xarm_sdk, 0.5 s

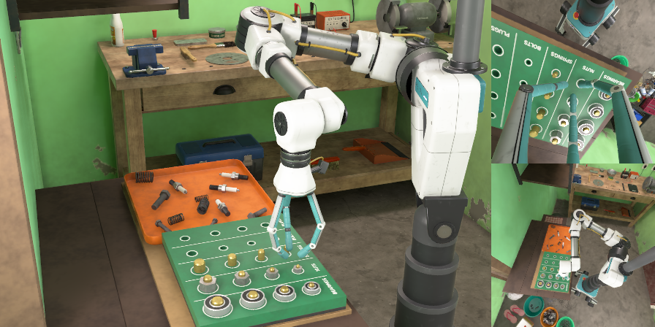R 339 146 84, 1 1 -100, -21 98 0, 24, tips 0 -19 200, 16 9 199, -15 9 199. Base. Camera 401 1334 825, 3 -91 -41, -100 -3 -1
arm.set_servo_cartesian([338.7, 146.1, 84.0, 179.8, 0.6, -167.6])
arm.set_gripper_position(116)
arm.move_thumb(0.0, -18.7, 199.6)
arm.move_index(16.3, 9.4, 199.4)
arm.move_middle(-15.1, 8.8, 198.9)
base.move(0.0, 0.0, 0.0)

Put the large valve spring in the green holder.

arm.set_servo_cartesian([407.5, 58.1, 96.6, 181.4, 0.5, -192.7])
arm.set_gripper_position(191)
arm.move_thumb(0.0, -26.2, 199.6)
arm.move_index(22.5, 12.9, 199.1)
arm.move_middle(-22.6, 13.0, 199.4)
